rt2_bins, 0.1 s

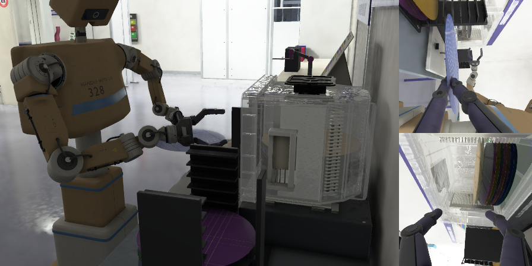R 551 -56 1097, 89 45 7, 6 3 -100, 84, tips 0 -54 146, 0 47 147. L 264 333 983, 54 -84 6, -3 5 100, 0, tips 0 -24 143, 0 -35 158. Base. Camera 885 -1255 1455, -31 91 -29, 95 32 -2

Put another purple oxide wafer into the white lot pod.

0 115 118 121 126 130 131 120 128 130 128 128 125 128 135 111 135 129 127 125 255 128 128 128 128 128 128 128 128 128
